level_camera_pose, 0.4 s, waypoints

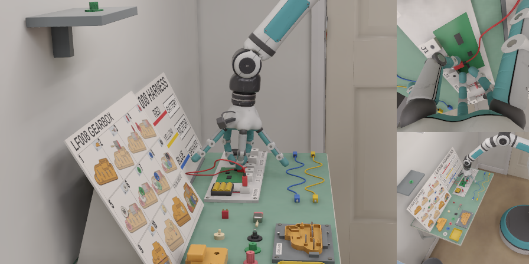R 84 483 1608, -10 100 1, -3 -2 100, 26, tips 0 -21 146, 112 -36 130, 12 17 147, -12 17 147, -112 -37 130. Camera 521, -1 24 97, 100 4 0
R521621652490600501497498600026t500500500i500500500m500500500r500500500l500500500

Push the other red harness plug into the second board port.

R521623652490599502497498600026i502499498m500501500r500501500
